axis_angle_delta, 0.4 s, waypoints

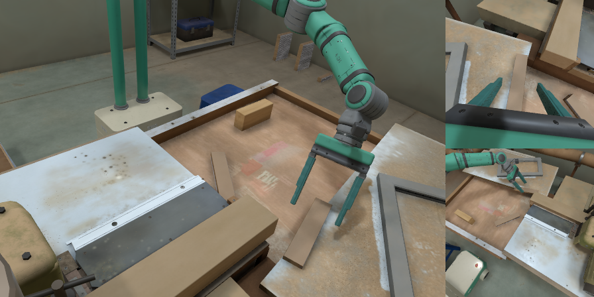R 863 -286 123, 16 -58 -80, -96 -28 1, 96. Camera 1058 -858 681, -53 59 -60, 68 72 12

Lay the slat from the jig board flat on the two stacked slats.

position: 1.1 -2.5 -3.2; rotation: 0.12 -0.36 -0.93 1.6; gripper: 12.8
